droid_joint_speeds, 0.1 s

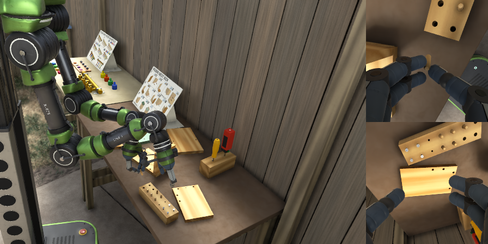R joints 17 6 118 -22 -96 -119, 509 -363 1064, 22 18 -96, -18 97 14, 55, tips 0 -37 145, 12 35 147, -12 35 146. L joints -46 16 85 25 -98 80, 432 -162 950, 31 2 -95, -80 -53 -28, 1, tips 0 10 145, 12 -9 147, -12 -8 146. Torso joints 759. Base. Camera 257 -1195 1781, 28 83 -48, 96 -26 11

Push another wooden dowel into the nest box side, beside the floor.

[0.00, 0.00, 0.00, 0.00, 0.00, 0.00, 0.56, 0.000, 0.000, 0.000, 0.000, 0.000, 0.000, 0.000, 0.000, 0.000, -0.02, -0.22, 0.26, -0.39, -0.15, -0.98, 1.00, 0.000, 0.000, 0.000, 0.000, 0.000, 0.000, 0.000, 0.000, 0.000, 0.000, 0.000, 0.000, 0.00]
